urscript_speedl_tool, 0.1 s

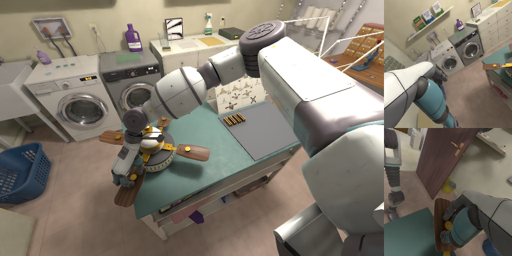R -238 566 271, -1 100 1, -58 0 -82, 29, tips 23 34 153, 34 83 154, 9 83 154. L -591 126 58, 0 100 0, 42 0 -91, 119, tips 21 14 152, 30 -130 154, 6 -130 154. Base. Head -25 46. Camera 684, 0 72 69, 100 0 0

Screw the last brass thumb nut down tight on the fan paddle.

speedl(in_tool([-0.003, 0.002, 0.005, -0.02, -0.02, -1.79]), a=5) # right
rq_move(191) # right
set_thumb([0.000, 0.000, 0.000]) # right
set_index([0.000, 0.000, 0.000]) # right
set_middle([0.000, 0.000, 0.000]) # right
speedl(in_tool([0.000, 0.000, 0.000, 0.00, 0.00, 0.00]), a=5) # left
rq_move(0) # left
set_thumb([0.000, 0.000, 0.000]) # left
set_index([0.000, 0.000, 0.000]) # left
set_middle([0.000, 0.000, 0.000]) # left
set_base([0.000, 0.000, 0.00])
set_head([0.00, 0.00])
